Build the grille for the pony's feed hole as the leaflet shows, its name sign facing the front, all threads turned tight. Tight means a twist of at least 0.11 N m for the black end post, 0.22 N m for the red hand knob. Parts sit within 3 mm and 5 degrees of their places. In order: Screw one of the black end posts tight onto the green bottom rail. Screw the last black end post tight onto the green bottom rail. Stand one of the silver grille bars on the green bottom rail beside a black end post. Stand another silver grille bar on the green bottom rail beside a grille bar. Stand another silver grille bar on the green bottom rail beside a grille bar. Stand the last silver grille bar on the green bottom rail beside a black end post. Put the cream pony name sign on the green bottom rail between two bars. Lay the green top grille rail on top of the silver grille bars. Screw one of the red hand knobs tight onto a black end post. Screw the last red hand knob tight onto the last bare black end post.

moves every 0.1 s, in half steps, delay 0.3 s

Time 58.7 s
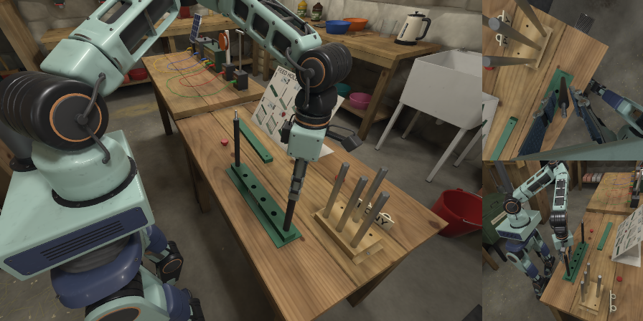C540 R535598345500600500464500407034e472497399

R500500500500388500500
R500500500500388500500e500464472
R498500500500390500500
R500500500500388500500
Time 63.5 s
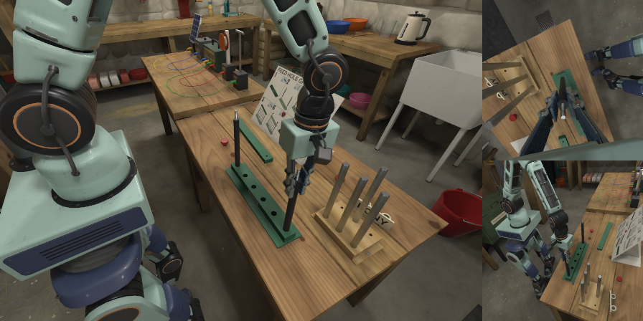C540 R534598345500600500401500487019e475463351

R504498503498608498500
R506498503498608498500
R506498501498608498500
R506498501500606498500e494516542
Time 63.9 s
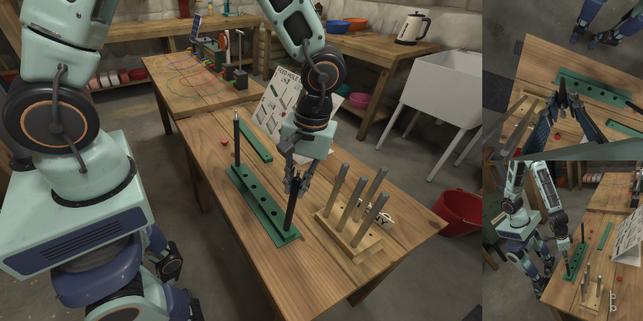C540 R534598345499600500421499562019e475465359

R504498501500606498500
R504498499498606498500
R504498499498606500500
R504498499498606500500
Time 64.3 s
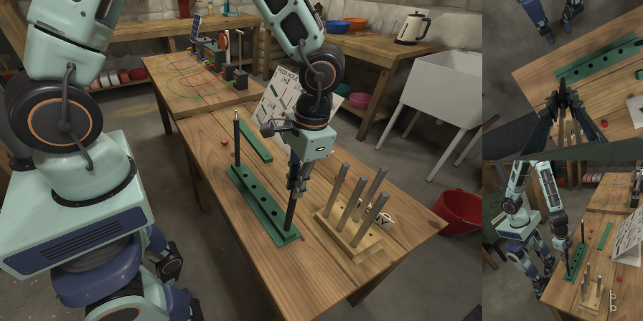C540 R534598346499600501490499600019e474468367

R504498497498608500500e494528548
R504496497496608499500
R504496497496608499500
R504496497498608500500
